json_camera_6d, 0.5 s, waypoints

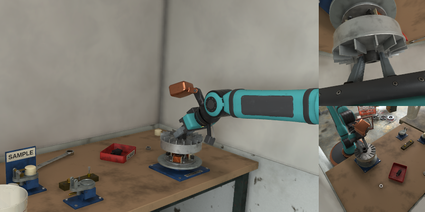R 78 95 1459, -50 46 73, -79 10 -60, 34. Camera 559, 5 -97 -23
{"arm": {"position": [0.078, 0.095, 1.459], "rotation": [0.353, 0.881, -0.315, -0.790, 0.101, -0.605], "gripper": 0.034}}

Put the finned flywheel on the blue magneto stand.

{"arm": {"position": [0.078, 0.108, 1.462], "rotation": [0.352, 0.882, -0.313, -0.790, 0.101, -0.605], "gripper": 0.000}}
